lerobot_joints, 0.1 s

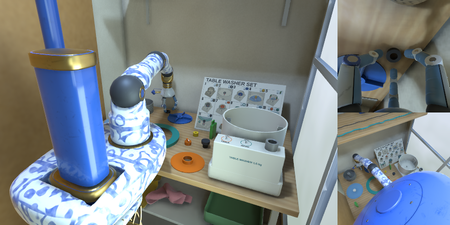R joints -12 77 8 39 -9 61 20, 697 161 30, 6 1 -100, 100 -5 6, 50, tips 0 -33 146, 29 17 147, -29 16 147. Torso joints 589. Base. Camera -499 -418 569, 83 40 -39, 43 -90 0
{"j1.pos": -11.8, "j2.pos": 76.9, "j3.pos": 7.6, "j4.pos": 39.5, "j5.pos": -8.8, "j6.pos": 60.6, "j7.pos": 20.3, "grip.pos": 35, "thumb_x.pos": 0.0, "thumb_y.pos": -33.2, "thumb_z.pos": 146.4, "index_x.pos": 28.8, "index_y.pos": 16.6, "index_z.pos": 146.7, "middle_x.pos": -28.7, "middle_y.pos": 16.4, "middle_z.pos": 146.8, "t1.pos": 588.6, "forward.pos": 0.0, "left.pos": 0.0, "turn_left.pos": 0.0}

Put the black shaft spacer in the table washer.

{"j1.pos": -12.1, "j2.pos": 79.0, "j3.pos": 7.4, "j4.pos": 37.5, "j5.pos": -9.0, "j6.pos": 60.5, "j7.pos": 20.3, "grip.pos": 33, "thumb_x.pos": 0.0, "thumb_y.pos": -31.2, "thumb_z.pos": 146.4, "index_x.pos": 25.8, "index_y.pos": 15.7, "index_z.pos": 146.7, "middle_x.pos": -25.7, "middle_y.pos": 15.4, "middle_z.pos": 146.8, "t1.pos": 588.6, "forward.pos": 0.0, "left.pos": 0.1, "turn_left.pos": 0.0}
